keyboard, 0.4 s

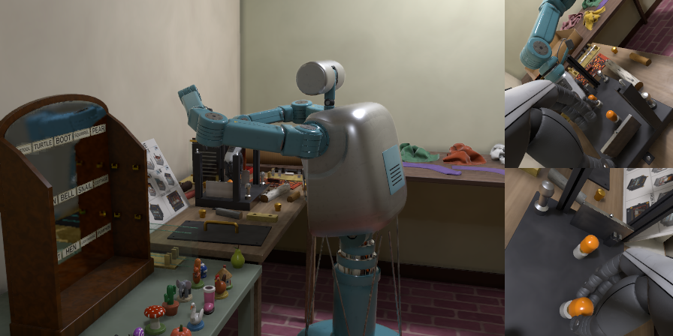R -62 556 2334, 20 96 20, -63 28 -73, 19, tips 14 29 124, 24 63 125, 6 62 125. L -156 392 2113, 0 100 -1, -49 0 -87, 52, tips 15 -14 124, 24 -80 125, 7 -80 125. Base. Camera 644, 0 22 98, 100 0 0

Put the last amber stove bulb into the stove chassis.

R> w2 i1 e44 l1 x15 thumb 1 0 -1
